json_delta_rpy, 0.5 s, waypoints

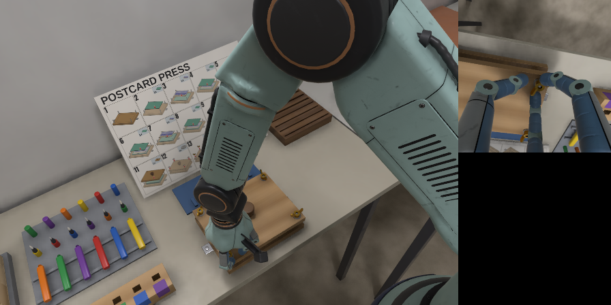R 326 237 851, 0 0 -100, 22 97 0, 22, tips 0 -19 147, 17 8 146, -17 11 147. Base. Camera 0 334 1559, 63 -22 -75, -42 -90 -8

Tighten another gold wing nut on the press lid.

{"arm": {"position": {"x": -6.1, "y": 5.1, "z": -0.1}, "rotation": {"roll": 0.0, "pitch": -0.1, "yaw": -52.9}, "grip": 0.14, "thumb": {"thumb_x": 0.0, "thumb_y": 0.1, "thumb_z": 0.0}, "index": {"index_x": -1.7, "index_y": 4.1, "index_z": 0.9}, "middle": {"middle_x": 2.1, "middle_y": -4.1, "middle_z": -1.2}}}
